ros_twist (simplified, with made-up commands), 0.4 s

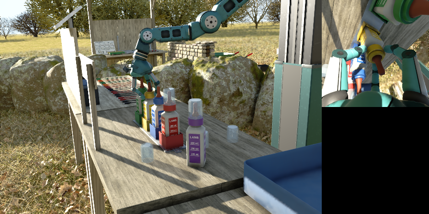R 592 -131 967, -28 -1 -96, -96 -3 28, 48, tips 0 -33 152, 28 16 152, -28 16 152. Base. Camera 1002 1095 1250, -34 -90 -26, -93 36 -5

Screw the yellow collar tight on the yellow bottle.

twist: {linear: {x: -0.004, y: 0.001, z: 0.000}, angular: {x: -0.01, y: 0.00, z: 2.03}}
gripper: {position: 0.057}
thumb: {thumb_x: 0.000, thumb_y: -0.008, thumb_z: 0.000}
index: {index_x: 0.008, index_y: 0.003, index_z: 0.000}
middle: {middle_x: -0.010, middle_y: 0.006, middle_z: 0.000}
cmd_vel: {linear: {x: 0.000, y: 0.000}, angular: {z: 0.000}}
